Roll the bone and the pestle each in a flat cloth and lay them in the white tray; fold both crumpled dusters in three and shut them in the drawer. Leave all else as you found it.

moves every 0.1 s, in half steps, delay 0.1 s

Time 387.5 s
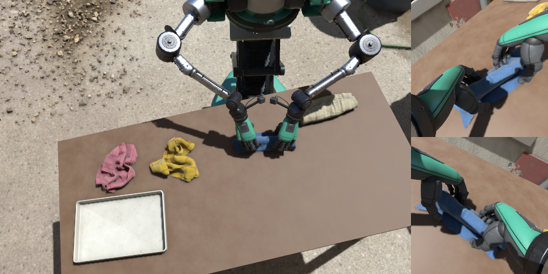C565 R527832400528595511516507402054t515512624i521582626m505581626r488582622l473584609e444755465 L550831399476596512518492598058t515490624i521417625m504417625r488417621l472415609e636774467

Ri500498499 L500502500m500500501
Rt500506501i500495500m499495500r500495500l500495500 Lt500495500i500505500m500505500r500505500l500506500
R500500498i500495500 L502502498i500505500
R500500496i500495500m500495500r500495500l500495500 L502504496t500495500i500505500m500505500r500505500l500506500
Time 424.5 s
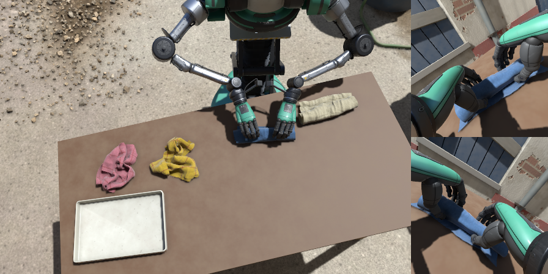C565 R527831408528585455516450415037t515521625i521573625m504573625r487573622l472575609e435770475 L551830406475586455517550585040t515481625i521425626m504426625r487425621l472424609e642798491

R500498500t500495500i500504500m500504500r500505500l500505500 Lt500502499i499496499m500496500r500496500l500495500
Rt500490500i500510500m500510500r500511500l501508500 L500498500t500510499i499489499m500490500r500490500l500490500
R500496500502500500500t500488500i500511500m500511500r500512500l500512500 L500496502502500500500t500513500i500488500m500489500r500489500l500489500
R500494500504500500500m500508500l500508500 L500494502504500500500i501492500
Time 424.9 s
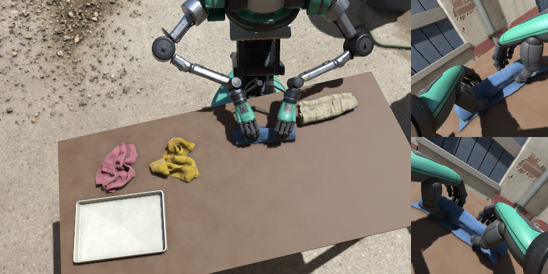C565 R527831408528585455516450415046t515516625i521577626m504577625r487578622l472580609e435770475 L551830406475586455517550585047t515483624i520421625m504421626r487421621l472419609e642798491

R500494500508500502500r500503500 L500494500510500500500i501498501l500497500
R500494500514500502500 L502494498514500500500
R500496498520500500500 L502494496520500500500i500501500
R500496496526500500500 L500496494526500500500
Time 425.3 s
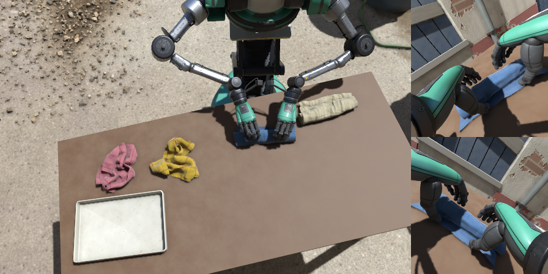C565 R527830408527587460516455412062t515508625i521585626m504585625r487586622l472588609e435767474 L551829407475588460517545588064t515493624i521413626m504414625r487414621l472411609e642796490

R500498494532500500500 L500496494532500500500t500499501
R500498492536500500500e512456480 L500498492534502500500t500499500
R498500492538500500500 L502500492536500498500e490472462
R498502492538500502500 L500502492538500498500
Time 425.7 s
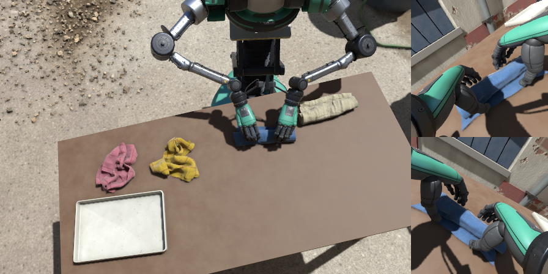C565 R527830408528594479516474405062t515508625i521585626m504585625r487586622l472588609e436761472 L551829406475594479517526595064t515493625i521414625m504414625r487413621l472411609e641792484

R500502494538500500500 L498500492538500500500
R500504494536500500500 L500504494536500500500
R500504494532500500500 L500504494532500500500
R500502496526500500500 L500504496526500500500
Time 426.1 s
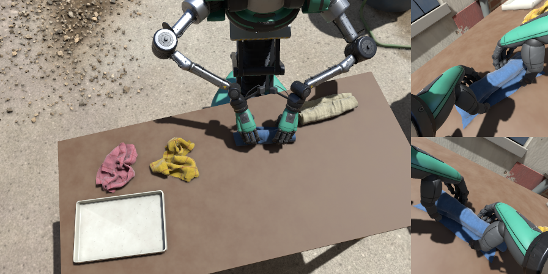C565 R527831407528596503516499401062t515508625i521585626m504585625r487586622l472588609e440753468 L551830406476597504517501598063t515492624i521414625m504414625r487413621l472411609e638788477

R500502498518500500500 L500502496518500500500
R500500500510500500500
hold
hold
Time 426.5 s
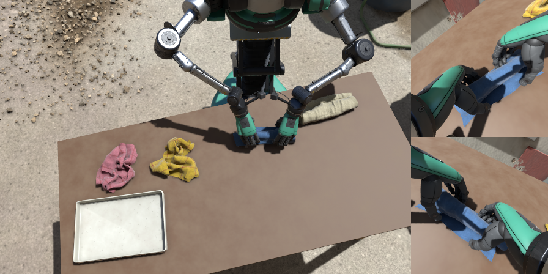C565 R527831407528595516516512402062t515508625i521585626m504585625r487586622l472588609e443750466 L551830405476595517517487598063t515492624i521414625m504414625r487413621l472411609e635787474

hold
R500502500496500500500t500502500i500498500m500498500r500498500l500498500 L500500500498500500500t500497500i500503500m500502500r500502500l500501500
R500504498494500500500t500505500i500495500m500495500r500495500l500496500 L498502498494500500500t500494500i500505500m500505500r500505500l500504500
R500504496494500500500t500505500m500495500l500496500 L498504498492500500500i500506500m500505500
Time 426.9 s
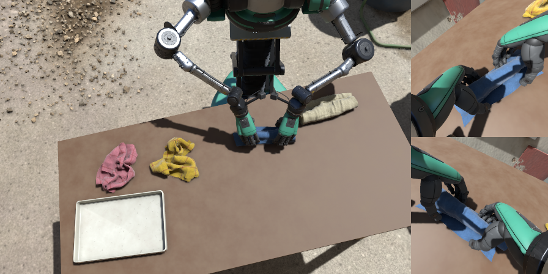C565 R527831407528595516516511402061t515509625i521585625m504585625r487586622l472587610e443750466 L551830405476596516517488598063t515492624i521414625m504414625r487414621l472412609e635787474

R500504496494500500500t500505500i500495500m500495500r500495500l500496500e502500498 L500504496492500500500t500495500i500505500m500505500r500505500l500504500
R500502496492500500500t500504500i500495500m500495500r500495500l500496500 L500502496492500500500t500496500i500505500m500505500r500505500l500504500
R502502496492500500500t500504500i500495500m500495500r500495500l500496500 L500502496492500500500t500496500i500505500m500505500r500505500l500504500
R500502498492500500500t500504500i500495500m500495500r500495500l500496500 L500502498492500500500t500496500i500505500m500505500r500505500l500504500
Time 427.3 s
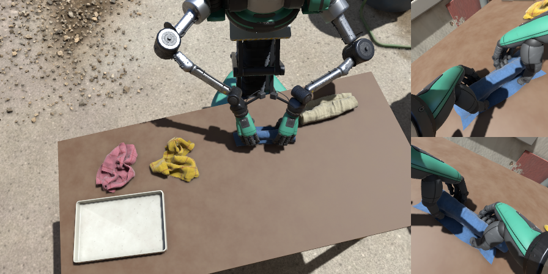C565 R527832406528595511516507402049t515514625i521579626m504579625r487579622l472581610e443751466 L551831404476596511517493598050t515485624i521420625m504421626r487420621l472417610e636788475

R500502500492500500500t500504500i500495500m500495500r500495500l500496500 L500502502494500500500t500496500i500505500m500505500r500505500l500504500
R500502502t500504500i500494500m500495500r500495500l500496500 L500502502i500505500m500506500r500505500l500504500
Rt500504500i500494500m500495500r500495500l500496500 L500502500498500500500t500496500i500505500m500506500r500505500l500504500
R500502500t500504500i500494500m500495500r500495500l500496500 L502504500i500505500m500506500r500505500l500504500
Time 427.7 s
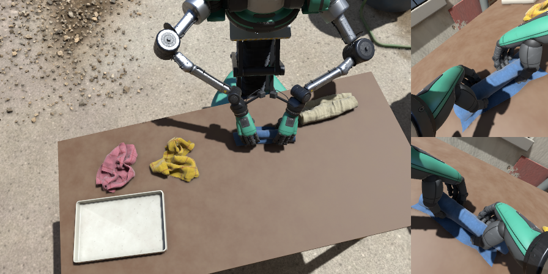C565 R527833405528596506516502401039t515519625i521574626m504572625r487573622l472576610e442752466 L551832404476597507517497598040t515481624i521426625m504427626r487427621l472423610e636789476

Rt500505500i500493500m500495500r500495500l500496500 Lt500496500i500505500m500506499r500505500l500504500
R500502502i500493500m500495500r500495500l500495500 Lt500499500i500506500m500507499r500505500l500504500
Rt500502500i500497499m500495500r500495500l500495500 Li500506500m500507499r500505500l500505500
Rm500494500r500494500l501494500 Li500507499r500505500l500505500
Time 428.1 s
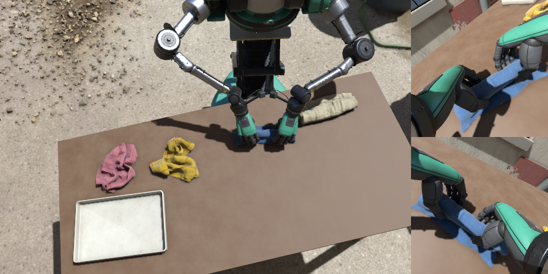C565 R528833405528596506516502401035t515520625i522571627m504568626r487567622l472571610e442752466 L551832404476597506518498598038t516483625i521429626m504431626r487432622l472428610e636789476

Rm500493499r500494500l501494500 Lt499497499i500508499m500507499r500505500l500505500
Rt500508499i499496500m500497499r500497500 Lm500501499r500506500l500506500
Rt500518496i499492498m500496497 Lt500491499i499504499m500502499r500504500
Rt501527493i499487497m500493497 Lt500481497i499508497m500504498
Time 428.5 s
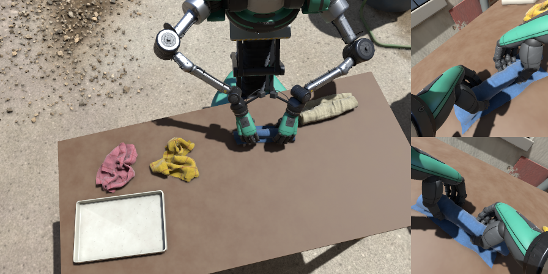C565 R528833405528596506516502401034t516518625i521569626m504566626r487562622l473564610e442753466 L551832404476597506517498598038t516487624i522432626m504434626r487437622l472434610e636789476

R498504500t502530492i499485496m500492497 Lt501472495i499513496m500507498
Lt501470494i499514496r501505498
hold
R498502500 L500500500i499515496m500508497r501506498l500501500
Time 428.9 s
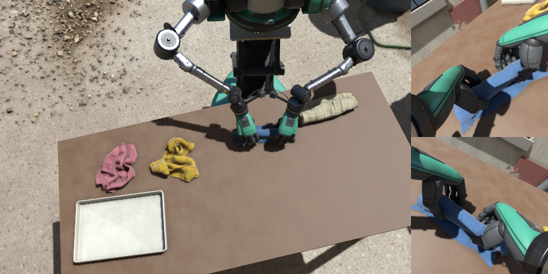C565 R528833405528596506516502401033t516520625i521570626m504567626r487563623l473563610e442753466 L551832404476597507518498598037t516485624i521431626m504434626r487436623l472437610e636789476

R498498500m501491497l500499500 L500496498i500516496
R498492500r500497499 L500490498
R500484500 L500484500t501471493m501509497l500501500
R500478500i500484496 L500476500t501474495i499515496m501508498r501505498
R500472500 L502472500t501471493i499516495m501509497e504484494
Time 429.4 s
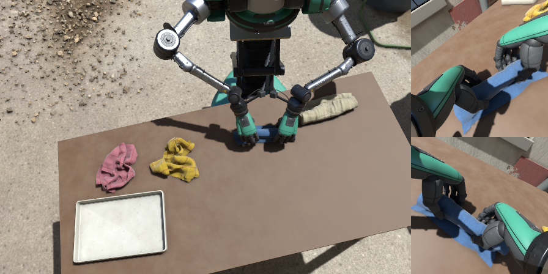C565 R527832405528596507516502401033t516520625i521570626m504567626r487563623l473562610e442752466 L551831404476597507518497598037t516485625i521432626m504434626r487437623l472438610e636789476

R500474500m500490497 L500474500t501474495i499515496m500508497
R500478502t501529492 L500478500t501471494i499516496m500509497l500501500
R500486502 L500484502t501470493i499517495
R500488500l500499500 L500488500t501469493
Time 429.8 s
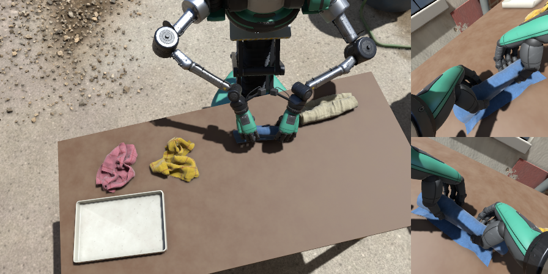C565 R527827405528596506516502401033t516520625i521570626m504567626r487563622l473562610e441750467 L551826404476597507517498598037t516485625i521432626m504434626r488437622l472439609e637786475

Ri499483495 Lm501510497
L500496500
hold
Rr501497499 Ll500501500
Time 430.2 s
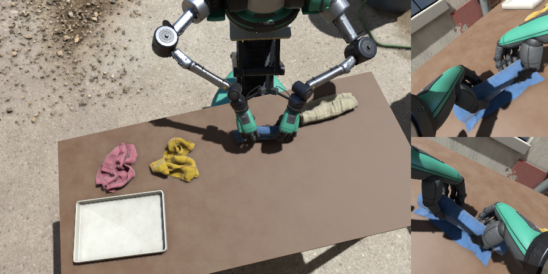C565 R527826405528596506516502401033t516520625i521570626m504566626r487563622l473561610e441749467 L551825404476597507518498598037t516485625i521432626m504434626r488437622l472440609e637786475

hold
hold
Rt502530491
hold
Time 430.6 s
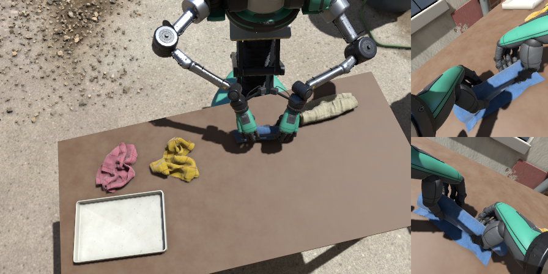C565 R527826405528596506516502401033t516520625i520569626m503566626r487563622l473561610e441749467 L551825404476597507517498598037t516485625i521432626m504434626r488437622l472440609e637786475

hold
R500492500 L500492500
R500486498m501490496r500496499 L500486498
R500476494498502500500 L500476494498500500500
R500468492e500478502 L502468492
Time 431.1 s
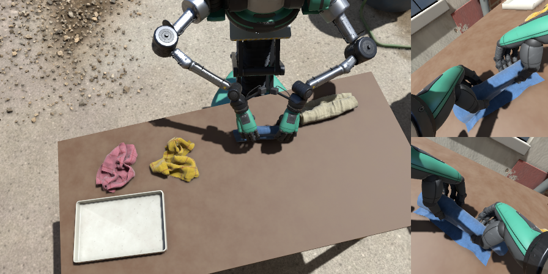C565 R528825405528596506516502401033t516520625i520569626m504566626r487563622l473561610e441749467 L551824403476597507517498598037t516485625i521432626m504434626r488437622l472440609e637786474

R500456490496500500500 L502456490498500500500
R500448488r501495498 L502448488496500500500
R500446488496500500500i500484496 L500448486i499518495
R500446486 L500446486496500500500
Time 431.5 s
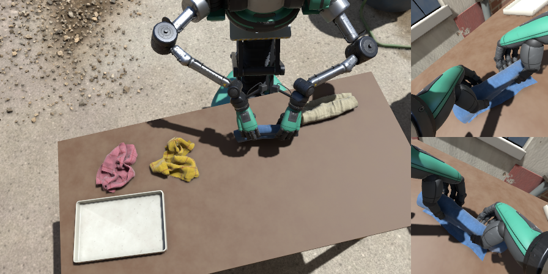C565 R528817403528596504516500401032t516520625i520569626m504567626r487563622l473561610e441745468 L552816401476597505518499598037t516485625i521432626m504434626r488437622l472440609e637783473

R500446486496500500500 L502446486
R500446486 L502444486496500500500t501468492m500510496
R500446486496500502500e504474502 L502444486
R500448486496500502500e504474502 L502446486496500500500e496478486
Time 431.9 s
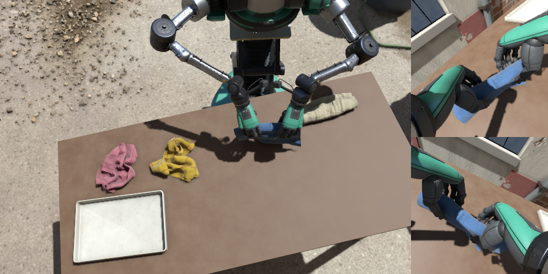C565 R528807400528596502516498401032t517520625i521568626m504566626r488562622l473561610e441741469 L552806398475597503518502598037t516485625i521432626m504434626r488437622l472440609e636780470

R500454488e502480502 L502454488e498478488
R500458490498500500500e500484504 L502458488
R500472494498500500500 L502472494498500500500
R500480496 L502480496
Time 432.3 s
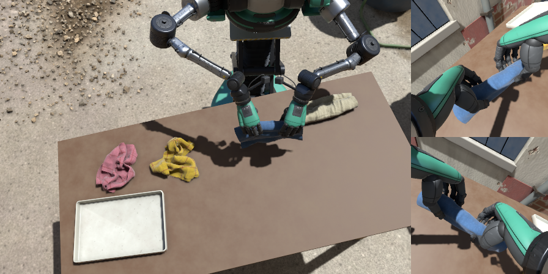C565 R528798397527596501516496401032t517520625i521568626m504566626r488562622l473561610e441737469 L552797395475597501518503598036t516485625i521432626m504435626r488437622l472440609e635776467

hold
hold
hold
hold
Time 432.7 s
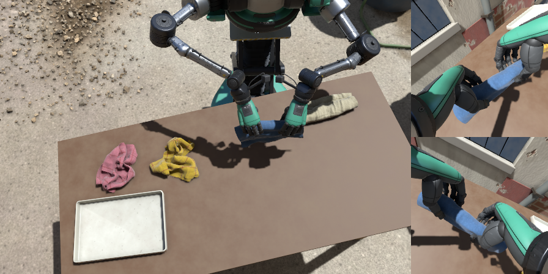C565 R528795396528596500516495401032t517520625i521568626m504566626r488562622l473561610e441736469 L552794395475597500518504598036t516485625i520432626m504434626r488437622l472440609e634775467

hold
hold
B500498500
B501497500
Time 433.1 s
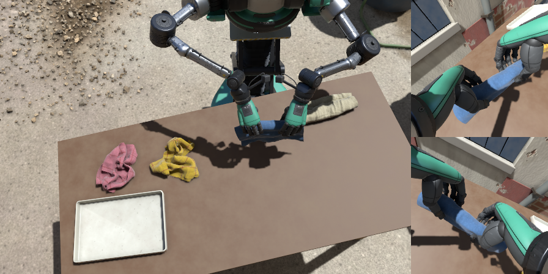C565 R528796396528596500516495401032t517520625i521568626m504566626r488562622l473561610e441736469 L552794395475597500518504598036t516485625i520432626m504434626r488437622l472440609e634775467

B501496501
B501496501
B501495501
R500496502 B501495500
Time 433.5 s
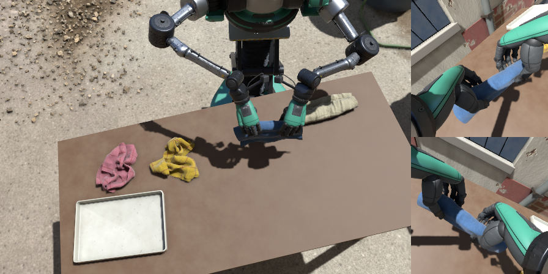C565 R527796396528596500516495401032t517520625i521568626m504566626r488562622l473561610e440736469 L551794394475597500518504598036t516485625i520432626m504434626r488437622l472440609e633775467

B501494500
B502493500
B502492501
B502491501
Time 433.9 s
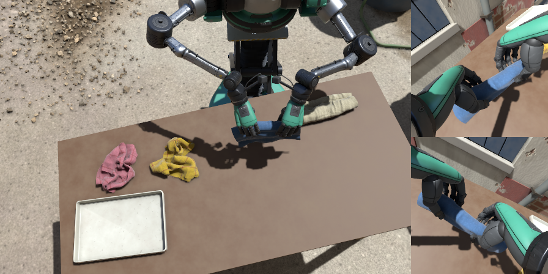C565 R525795395528596500516495401032t517520625i521568626m504566626r488562622l473561610e438736468 L549794394475597500518504598036t516485625i520432626m504434626r488437622l472440609e631775466

B502491501
L500496502 B502490501
B502490501
B502489501
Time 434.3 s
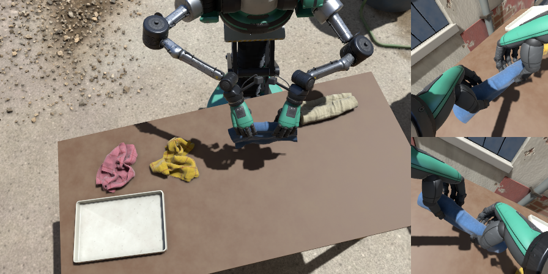C565 R521795394528596500517495401032t517520625i521568626m504566626r488562622l473561610e434736467 L545794393475597500518504598036t516485625i520432626m504434626r488437622l472440609e627775466

B503490501
B503489501
B502489502
B502488502
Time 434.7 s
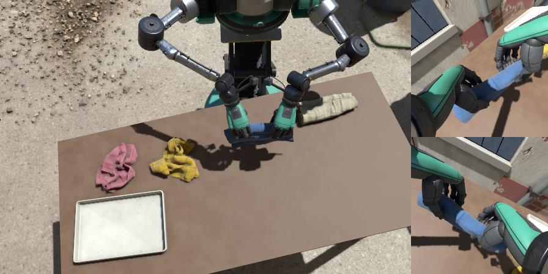C565 R517795393528596500517495402032t517520625i521568626m504566626r488562622l473561610e430736466 L541794392475597500517504598036t516485625i520432626m504434626r488437622l472440609e623775465

B502489501
B503488501
B503489501
B503489501
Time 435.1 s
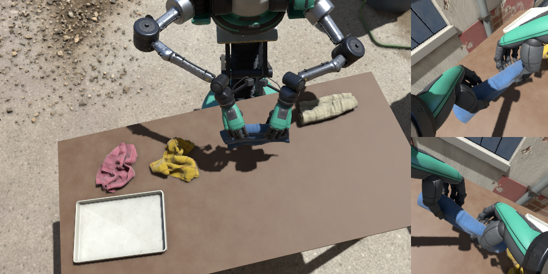C565 R513795393528596500517495402032t517520625i521568626m504566626r488562622l473561610e426736464 L537794391475597500517504598036t516485625i520432626m504434626r488437622l472440609e619775465

B502489501
B502489501
B502489501
B502490501
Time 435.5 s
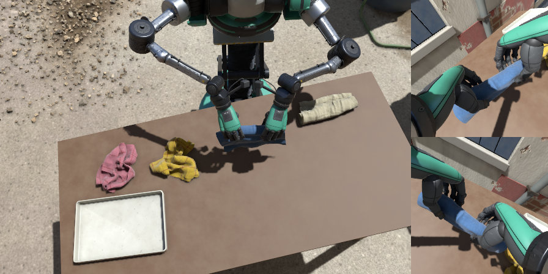C565 R509796391528596500518495402032t517520625i521568626m504566626r488562622l473561610e422736463 L533794390475597500516504599036t516485625i520432626m504434626r488437622l472440609e615775464

B502490501
B502491501
B502492501
B502493501
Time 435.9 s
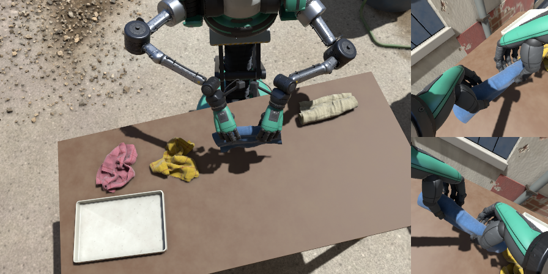C565 R506795390528596500518495402032t517520625i521568626m504566626r488562622l473561610e418736462 L529794389475597500516504599036t516485625i520432626m504434626r488437622l472440609e611775463

B502493501
B501493501
B501494501
B501495500
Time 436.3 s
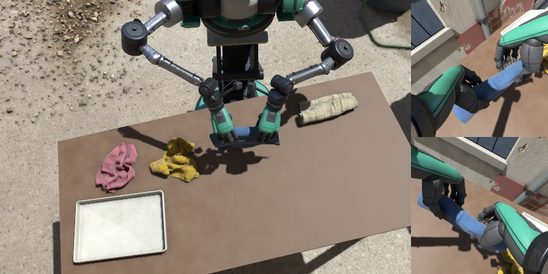C565 R503795390528596501518495402032t517520625i521568626m504566626r488562622l473561610e415736461 L527794389475597500516504599036t516485625i520432626m504434626r488437622l472440609e608775463

B501496500
B501497500
hold
B500499500
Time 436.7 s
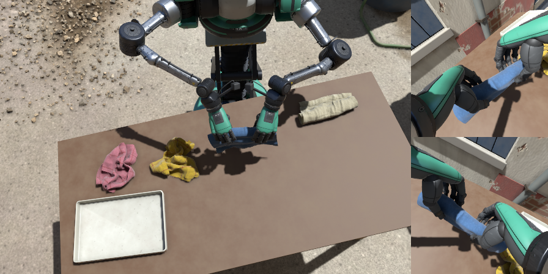C565 R501795389528596501518495402032t517520625i521568626m504566626r488562622l473561610e413736460 L525794388475597500516504599036t516485625i520432626m504434626r488437622l472440609e606775462

hold
B500499500
B501499500
B501498501
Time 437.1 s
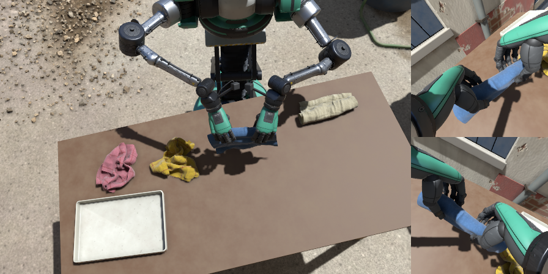C565 R501795389528596501518495402032t517520625i521568626m504566626r488562622l473561610e413736460 L525794388475597500516504599036t516485625i520432626m504434626r488437622l472440609e606775462

B501497501
B501496500
B501495500
B501494501
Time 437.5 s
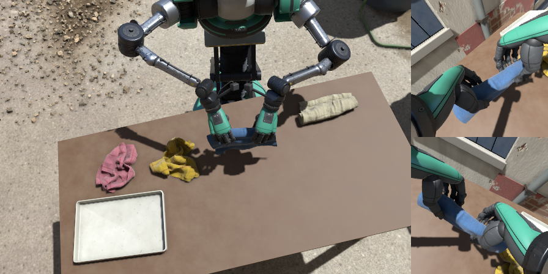C565 R500796389528596501518495402032t517520625i521568626m504566626r488562622l473561610e412736460 L524794388475597500516504599036t516485625i520432626m504434626r488437622l472440609e605775462

B501493501
B501493501
B501492500
B502492501
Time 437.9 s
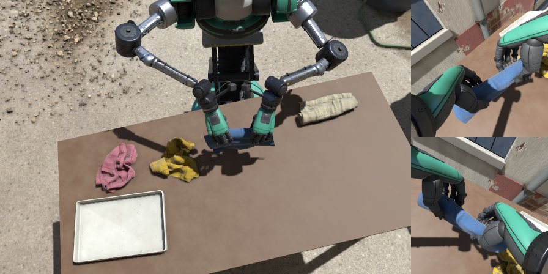C565 R498795388528596501518495402032t517520625i521568626m504566626r488562622l473561610e410736459 L522794388475597500516504599036t516485625i520432626m504434626r488437622l472440609e603775462

B502491501
B502491501
B502490501
B503490501
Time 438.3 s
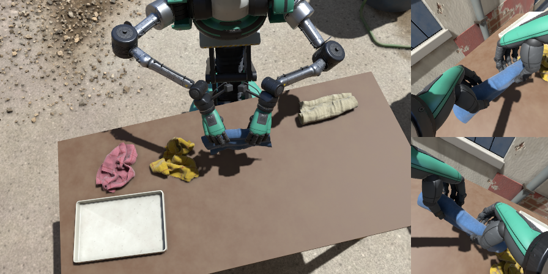C565 R495796388528596501519495402032t517520625i521568626m504566626r488562622l473561610e406736458 L519794387475597500515504599036t516485625i520432626m504434626r488437622l472440609e599775461

B503489501
B502489501
B502488501
B502489501
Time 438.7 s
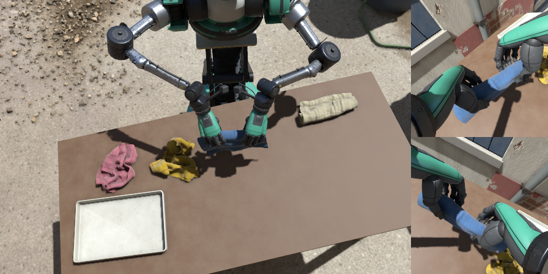C565 R491796386528596501519495402032t517520625i521568626m504566626r488562622l473561610e402736457 L515794386475597500515504599036t516485625i520432626m504434626r488437622l472440609e595775460

B503489501
B503489502
B503488502
B502488501
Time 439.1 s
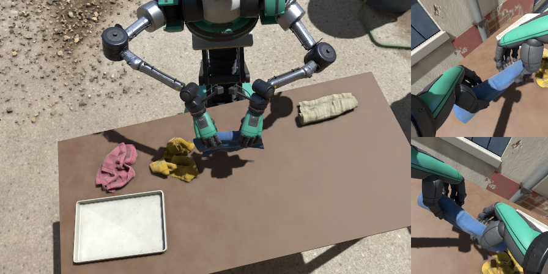C565 R487795385528596501519495402032t517520625i521568626m504566626r488562622l473561610e398736455 L511794385475597499515504599036t516485625i520432626m504434626r488437622l472440609e591775460

B502489501
B502489501
B502490501
B502490501
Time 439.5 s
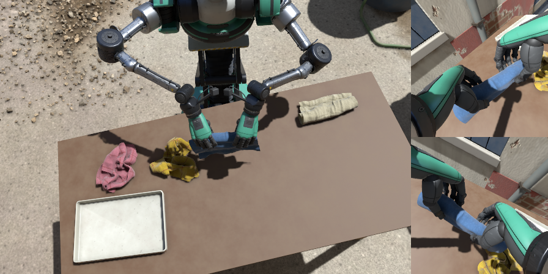C565 R483795384528596501520495402032t517520625i521568626m504566626r488562622l473561610e394736454 L507794384475597499514504599036t516485625i520432626m504434626r488437622l472440609e587775459

B502491501
B502491501
B502492501
B502492501
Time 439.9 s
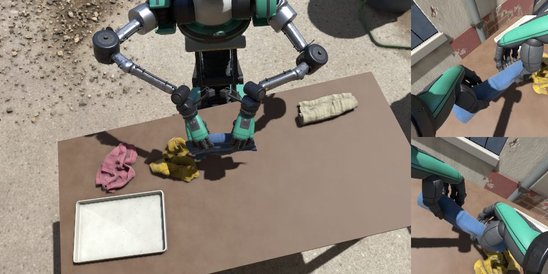C565 R479796383528596501520495402032t517520625i521568626m504566626r488562622l473561610e390736453 L503794383475597499514504599036t516485625i520432626m504434626r488437622l472440609e583775458

B502493501
B502493500
B501494500
B501495500
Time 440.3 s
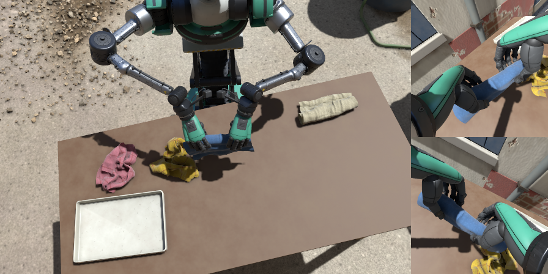C565 R477795382528596501520495402032t517520625i521568626m504566626r488562622l473561610e387736452 L501794382475597499514504599036t516485625i520432626m504434626r488437622l472440609e580775458

B501497501
B501497501
hold
hold
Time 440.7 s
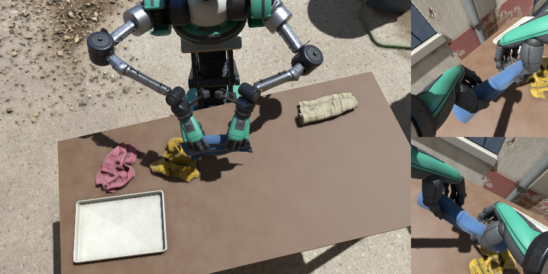C565 R475795382528596501520495402032t517520625i521568626m504566626r488562622l473561610e386736451 L499794382475597499514504599036t516485625i520432626m504434626r488437622l472440609e579775457

hold
B500499500
B500498500
B500497500
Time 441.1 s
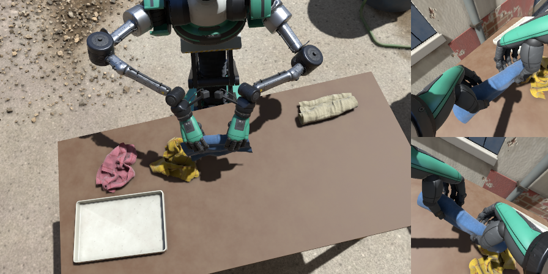C565 R475795382528596501520495402032t517520625i521568626m504566626r488562622l473561610e386736451 L499794382475597499514504599036t516485625i520432626m504434626r488437622l472440609e578775457

B501497500
B501496500
B501495501
B501494501
